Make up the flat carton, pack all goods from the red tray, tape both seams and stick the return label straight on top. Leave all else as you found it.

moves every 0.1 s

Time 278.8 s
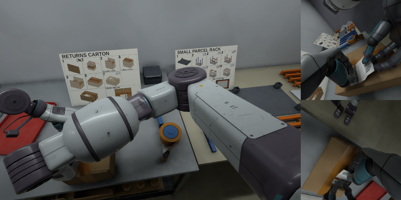C548 R427639309482550585490585448004t521545653i530567655m505571655e530581335 L423642330503600500405503470014t522459653i530424654m506424655e334565234 E492549

R500496499t500491500i500512499m501511499 L500506499
Rt500492500i500518499m501511499
R499496499t500496500i499512498m501508499 Lt499503501
R500498497i500502500
R500499495500500500500i500495501 Lt498503501
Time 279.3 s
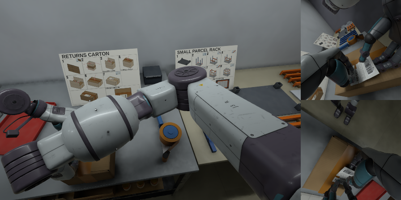C548 R427637309483550585490585448026t521537653i530583654m506583654e529581335 L423642330503600500405503470014t522459653i530424654m506424655e334565234 E492549

R500500493m500501499
R500500492
R500499491m500500499
R500499491 Lt497503501
R500499492m499500500
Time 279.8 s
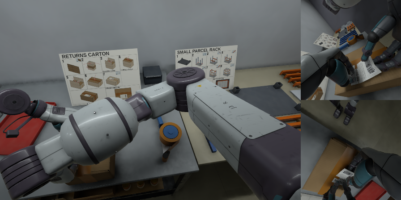C548 R427637307483550585489585448024t521537653i530579655m506582654e528581335 L423642330503600500405503470014t523459653i530424654m506424655e334565234 E492549

R500499492m499499500
R500499495m499498501 Lt496504500
R500500497m500497501 Lt496505500
R500501497 Lt496505500
R500501496 Lt495505501
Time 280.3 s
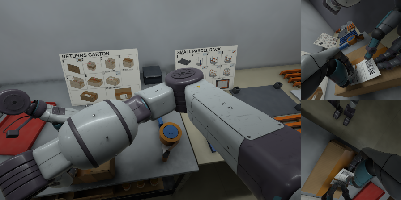C548 R428637304482550585490585448022t521537653i530579655m506580655e527582335 L423642330503600500405503470015t523459653i530424654m506424655e334565234 E492549

R500499493e498508496
R501498489e498515493
R502498486e498523490
R502498486e498526488 Lt495505501
R501499490e498519490 Lt494505501
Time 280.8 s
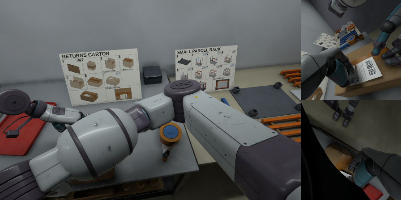C548 R429636297482550584490584447022t521537653i530579655m506579655e526590331 L423641330503600500405503470015t522459653i530424654m506424655e334565234 E492549

Re498508495
hold
hold
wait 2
R499501501
R499501502
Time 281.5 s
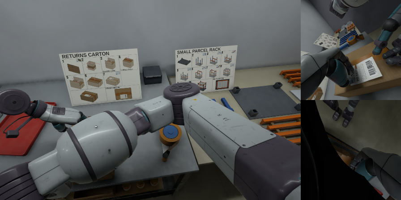C548 R429635297482550585490585448022t521537653i530579655m506579655e526592330 L423642330503600500405503470015t521460653i530424654m506424655e334565234 E492549

hold
hold
hold
R508497501500495500500 L498505501
R518493502500489500500 L498505499
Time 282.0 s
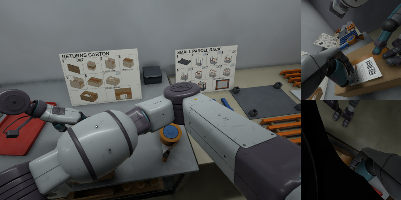C548 R429635297480550584491585448022t521537653i530579655m506579655e528591330 L423641330503600500405503470015t521459653i530424654m506424655e334565234 E492549

R528492503500486500500 L497504493
R533493505500486500500 L496504486
R535493509500487500500 L496504481
R534492514501489500500 L496504478t502507501
R533493521500491500500 L498504477t504506501
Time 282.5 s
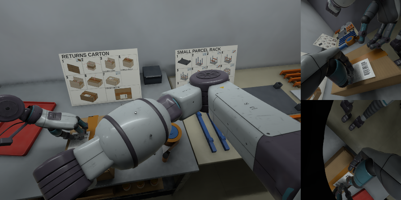C548 R445631300461550578503585447022t521537653i530579655m506579655e550584337 L422641323503600501405503470015t514460653i530424654m506424655e333562228 E492549

R532493528500493500500 L500504476t506505501
R530492534500495500500 L501504476t507504501
R528492537501495500500 L502504476t508503501
R526493534500495499500 L504504479t508502501
R523494529500496499500 L506504482t508501501
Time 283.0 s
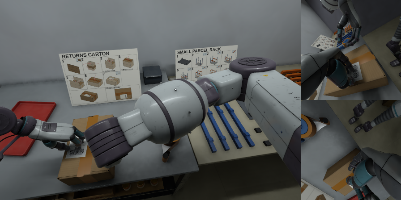C548 R460627316453550573509585448022t521537653i530579655m506579655e578573338 L423642312503600501405503470018t518463653i530425654m506424655e331557220 E492549

R515496519500498500500 L512504489t508499501
R509498511 L516504497t509497501
R508498510500499500500 L513504507t508495500
R511497513 L506505515500500499500t506492499e503507516
R514496517500499500500 L501505520t503490499
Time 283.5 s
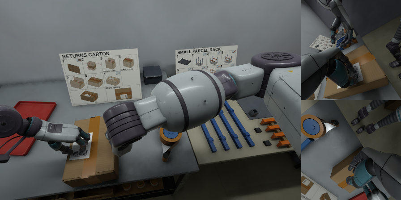C548 R466625324451550572510585448022t521537653i530579655m506579655e590568337 L428641313502600500405502470023t529468655i530425654m506424655e332559224 E492549

R516496517500498500500 L500504523t499489498
R516496518500498500500 L498504524t497491498
R516496518500498500500 L497504524t495494499
R515496518500498500500 L497503523t493497499
R515497516 L496500522t492499500
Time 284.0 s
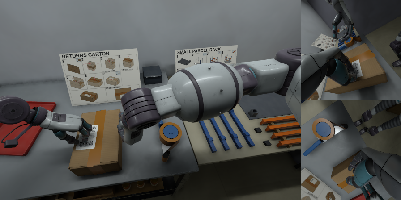C548 R474623333449550570512585448022t521537653i530579655m506579655e602563333 L427642323503600500405503470011t529455653i530424654m506424655e333563231 E492549

R510498511500499500500 L492487517t490501500
R505499506 L486473511t492502500
L473464506t498503500
L460465503t501503500
L449467503
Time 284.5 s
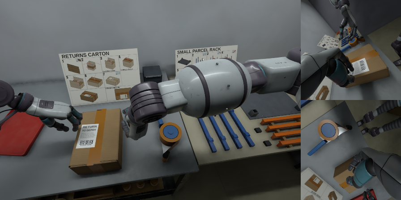C548 R477622336448550569512585448022t521537653i530579655m506579655e607561331 L416629329503600501405503470013t520458653i530424654m506424655e332559228 E492549

L445469504t501502500
L442470505
L446472504
L465482502
L486493501
